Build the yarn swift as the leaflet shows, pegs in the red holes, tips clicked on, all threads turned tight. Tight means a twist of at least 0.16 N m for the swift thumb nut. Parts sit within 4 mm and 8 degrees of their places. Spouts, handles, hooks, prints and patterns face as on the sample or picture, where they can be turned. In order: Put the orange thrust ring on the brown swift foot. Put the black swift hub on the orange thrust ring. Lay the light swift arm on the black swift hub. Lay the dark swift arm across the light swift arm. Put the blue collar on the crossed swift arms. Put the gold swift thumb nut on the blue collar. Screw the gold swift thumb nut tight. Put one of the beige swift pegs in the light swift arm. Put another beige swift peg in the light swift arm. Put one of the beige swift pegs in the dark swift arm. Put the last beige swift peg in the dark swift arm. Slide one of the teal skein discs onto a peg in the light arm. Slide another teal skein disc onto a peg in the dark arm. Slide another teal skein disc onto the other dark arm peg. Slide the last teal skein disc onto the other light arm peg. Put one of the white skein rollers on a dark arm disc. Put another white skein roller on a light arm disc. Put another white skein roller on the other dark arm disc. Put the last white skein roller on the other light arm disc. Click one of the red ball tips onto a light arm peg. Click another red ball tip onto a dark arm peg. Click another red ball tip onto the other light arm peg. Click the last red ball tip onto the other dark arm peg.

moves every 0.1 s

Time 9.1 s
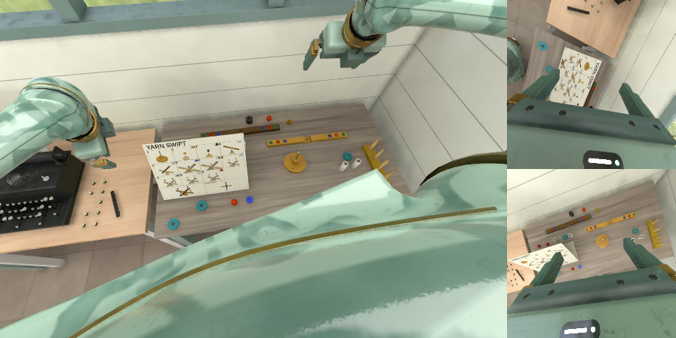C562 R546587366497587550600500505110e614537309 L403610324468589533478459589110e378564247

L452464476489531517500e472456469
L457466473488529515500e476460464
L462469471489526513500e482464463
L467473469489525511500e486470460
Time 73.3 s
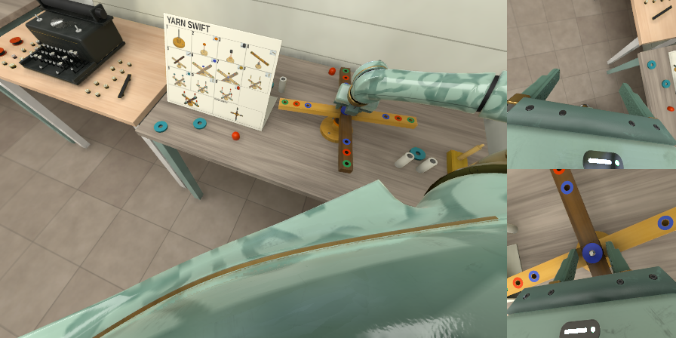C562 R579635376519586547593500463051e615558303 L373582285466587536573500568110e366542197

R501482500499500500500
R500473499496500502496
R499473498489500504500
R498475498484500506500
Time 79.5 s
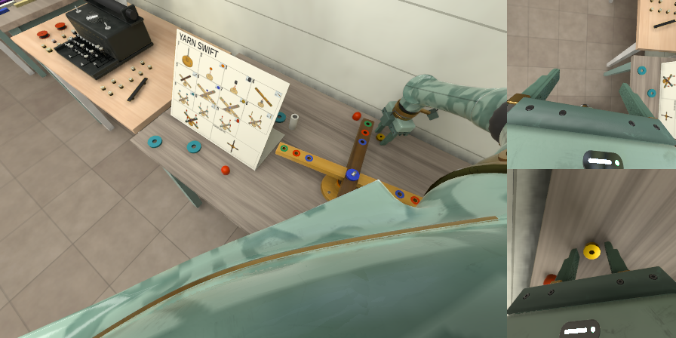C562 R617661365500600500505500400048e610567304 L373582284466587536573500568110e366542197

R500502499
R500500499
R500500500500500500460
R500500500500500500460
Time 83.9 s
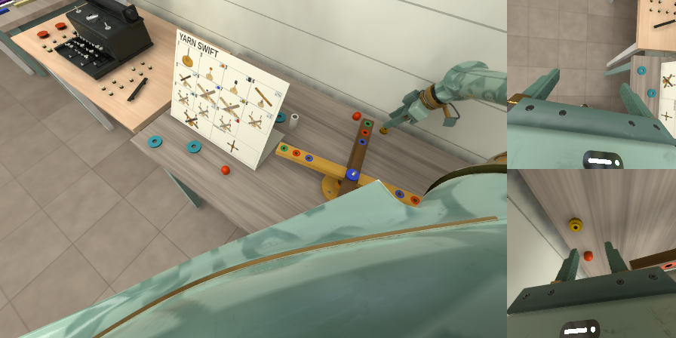C562 R618645370472593523436500423048e619556298 L373582284466587536573500568110e366542197

R508508505505518504500
R509508506505518504500
R509508506505518504500
R508508505505518503500
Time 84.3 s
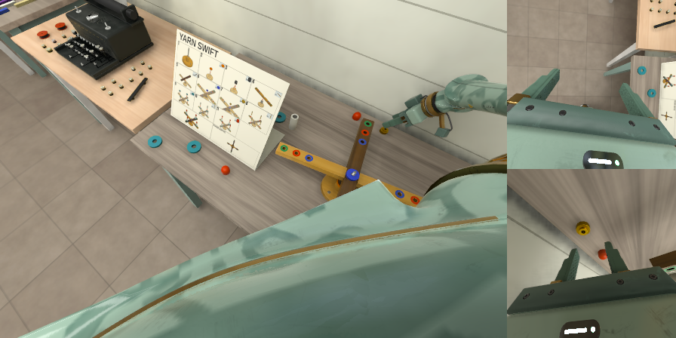C562 R621648373475590537418500443048e619557296 L373582284466587536573500568110e366542197

R507508504504517503500
R505509503503513502500
R503511501503508501500
R501508500
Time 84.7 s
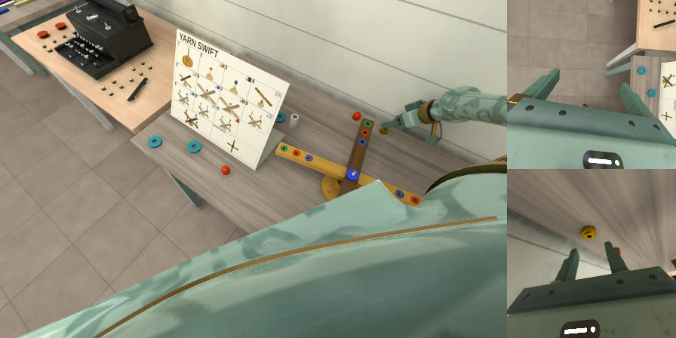C562 R624653374480587546408500460048e619559295 L373582284466587536573500568110e366542197

R501502500
hold
hold
R499508500
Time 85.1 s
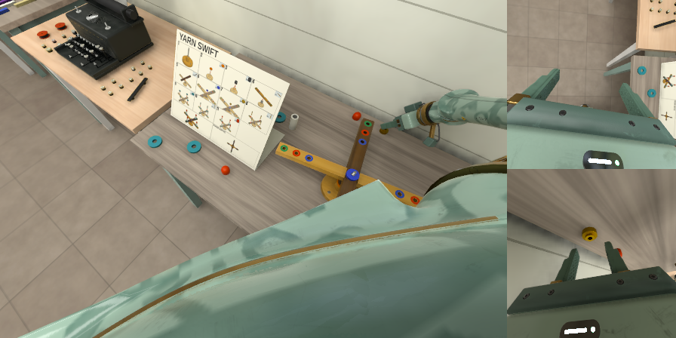C562 R624653374480586546408500461048e619560295 L373582284466587536573500568110e366542197

R499517500
R499520500
R500516500500501500500
R500509500
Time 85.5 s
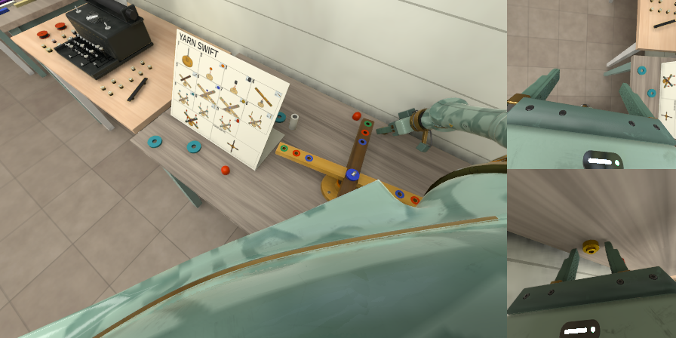C562 R623661374480587546408500461048e615568296 L373582284466587536573500568110e366542197

hold
hold
R500500500500500500460
R500500500500500500460
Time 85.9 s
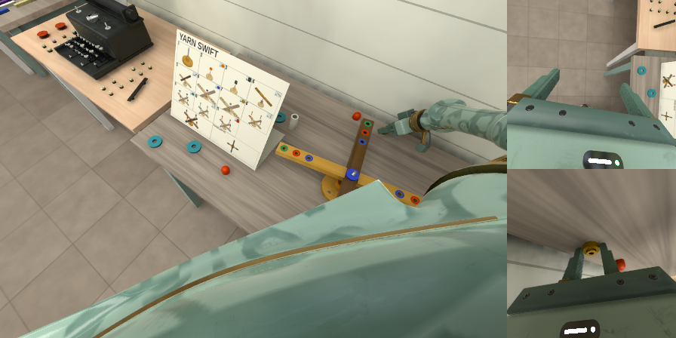C562 R623661374480587546408500461031e615568296 L373582284466587536573500568110e366542197

R500500500500500500469
hold
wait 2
R500493499498497499500
R499485499497494498500
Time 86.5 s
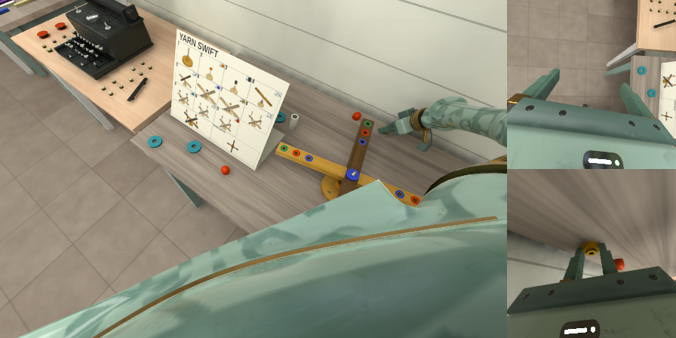C562 R623659374480588544409500459028e615567296 L373582284466587536573500568110e366542197

R499480498495490497500
R498480497493486496500
R497480496491484495500
R496479496491484494500
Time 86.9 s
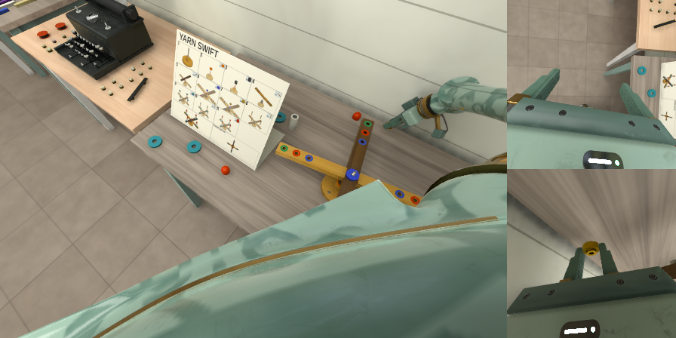C562 R622651373478593530419500441028e617561298 L373582284466587536573500568110e366542197

R495480495492484494500
R494480495493484494500
R492481495493483493500
R491481495493483492500
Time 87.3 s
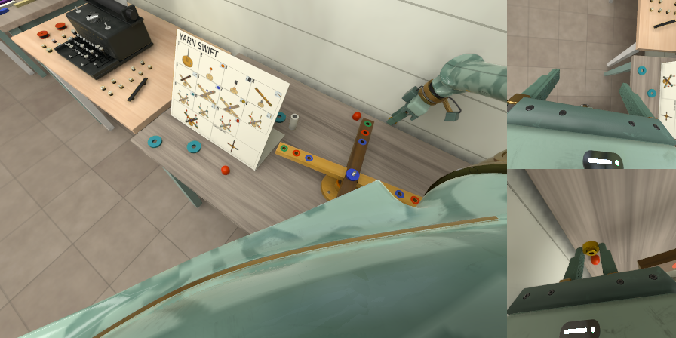C562 R620643371483597515436501423028e617556300 L373582284466587536573500568110e366542197

R489482495494484492500
R489483494494484492500
R488484494495484492500
R487485494495484492500
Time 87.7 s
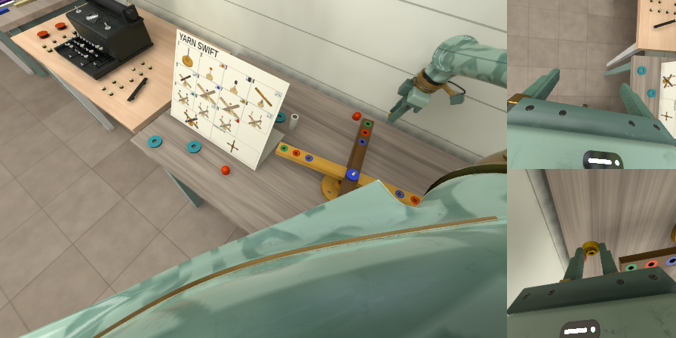C562 R615636369493600504457500410028e618552300 L373582284466587536573500568110e366542197

R486487494496484491500
R486487495497484491500
R485488494497484490500
R484489494497484490500
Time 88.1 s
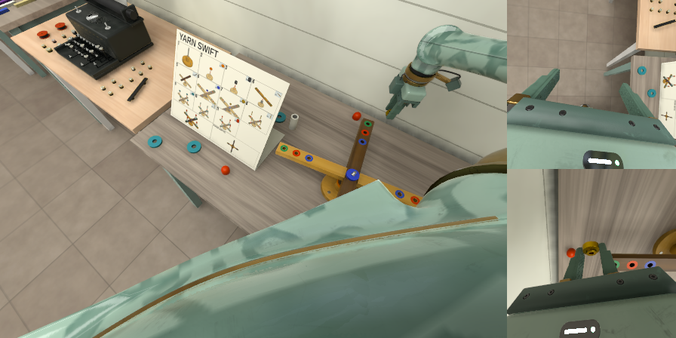C562 R608630366507600499480500402028e618550300 L373582284466587536573500568110e366542197

R484490495498484490500
R483491495499484491500
R483492495499484491500
R483492495500484490500
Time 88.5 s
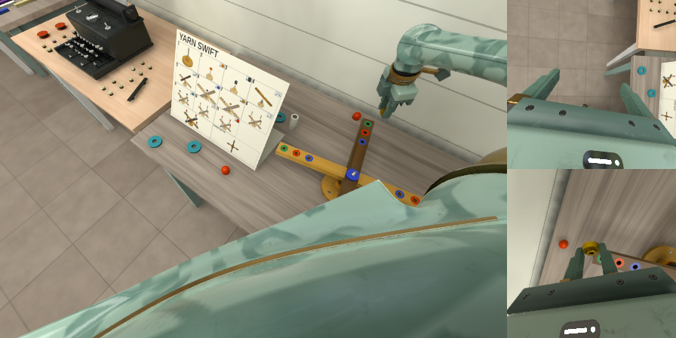C562 R601627364522598501504500400028e618550301 L373582284466587536573500568110e366542197

R483493496501484490500
R482494496501484490500
R482494496502484490500
R482494496502484491500
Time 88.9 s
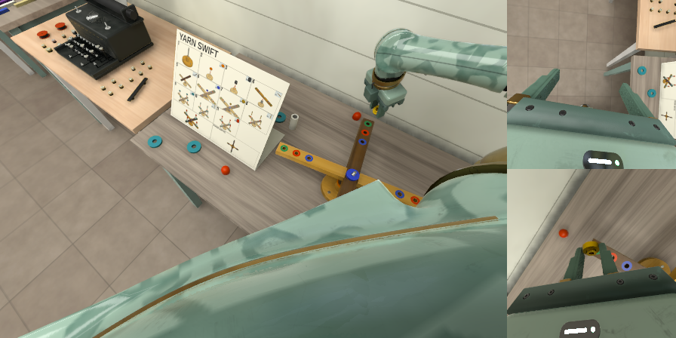C562 R594624363535593510528500404028e617551302 L373582284466587536573500568110e366542197

R482495497503484491500
R481495497504484491500
R481495497504484491500
R480495497504484491500
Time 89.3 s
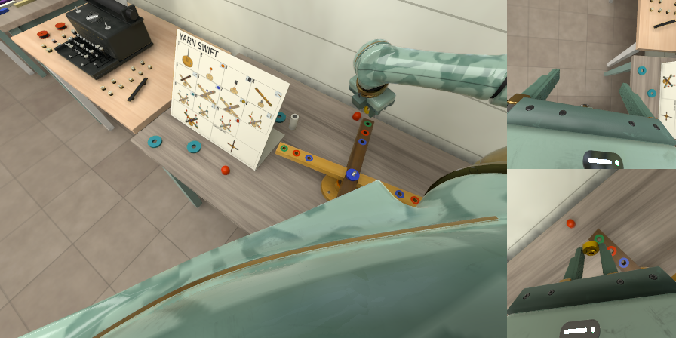C562 R585622362543587525550500414028e616553303 L373582284466587536573500568110e366542197

R480495497505484492500
R481495497506484492500
R480495497506484492500
R480495498507484493500
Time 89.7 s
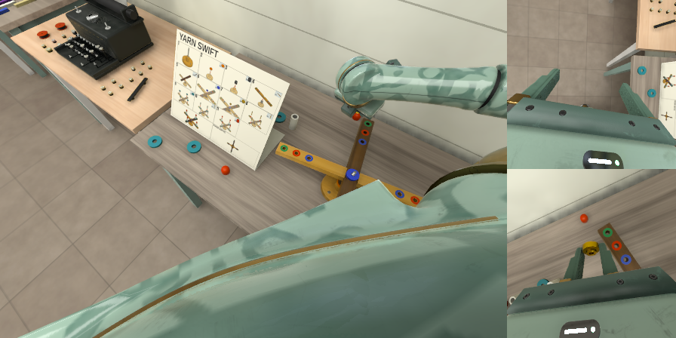C562 R578620361545580541567500426028e614556304 L373582284466587536573500568110e366542197

R479494498507484494500
R479494497508484494500
R478494497508484494500
R479495497508484494500e497504502
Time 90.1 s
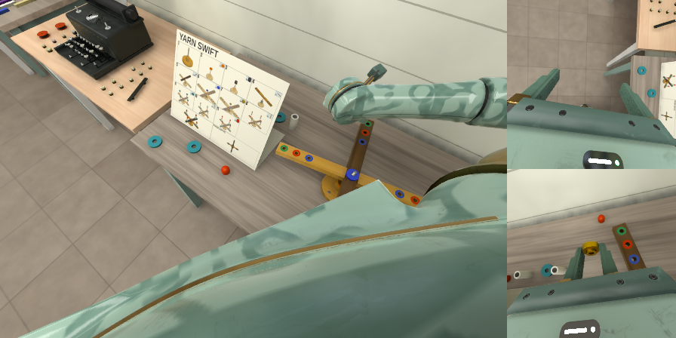C562 R567617360539569561585500447028e613559305 L373582284466587536573500568110e366542197

R478495498509484495500
R477494498509483496500
R477494497509483496500
R478494497509484497500
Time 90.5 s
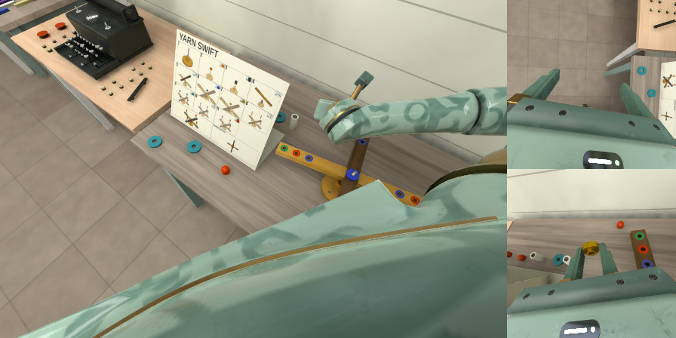C562 R558615359525557578595500469028e612561305 L373582284466587536573500568110e366542197

R480495497508486498500
R484496497507489499500
R491497498505493499500
hold
